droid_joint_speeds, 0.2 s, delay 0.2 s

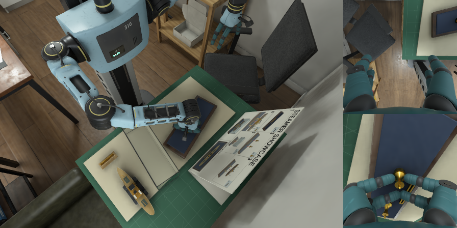R joints 85 10 -99 69 95 -76 -155, 510 7 857, -6 9 -99, -84 -55 0, 14, tips 19 -15 108, 19 14 108, -19 6 108, -19 -6 108. L joints 148 81 -126 115 107 -106 124, 378 366 1084, 0 0 -100, 0 -100 0, 112, tips 19 66 131, 19 -66 131, -19 -66 131, -19 66 131. Torso joints 674. Base. Camera 702 -278 1687, -32 30 -90, 69 72 0

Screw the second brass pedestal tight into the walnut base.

[0.08, 0.01, -0.10, 0.07, -0.13, 0.14, 2.14, 1.00, 0.000, 0.006, -0.004, 0.000, -0.011, -0.004, 0.000, -0.005, -0.005, 0.000, 0.006, -0.006, 0.01, -0.02, 0.01, -0.01, 0.02, -0.01, 0.00, 0.00, 0.000, 0.000, 0.000, 0.000, 0.000, 0.000, 0.000, 0.000, 0.000, 0.000, 0.000, 0.000, -0.008, 0.000, 0.000, 0.00]
